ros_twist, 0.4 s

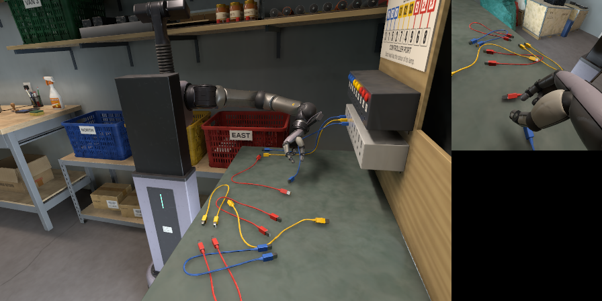R -93 -558 108, -48 -31 -82, -47 88 -5, 11, tips 13 23 104, 13 55 105, 5 36 63, -8 34 56. Base. Camera -978 -591 521, 87 30 -39, 29 -95 -7

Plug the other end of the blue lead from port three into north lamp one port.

twist: {linear: {x: 0.057, y: -0.007, z: -0.041}, angular: {x: 0.08, y: -0.21, z: -0.92}}
gripper: {position: 0.011}
thumb: {thumb_x: 0.000, thumb_y: 0.000, thumb_z: 0.000}
index: {index_x: 0.000, index_y: 0.000, index_z: 0.000}
middle: {middle_x: 0.000, middle_y: 0.000, middle_z: 0.000}
ring: {ring_x: 0.000, ring_y: 0.000, ring_z: 0.000}
cmd_vel: {linear: {x: 0.000, y: 0.000}, angular: {z: 0.000}}
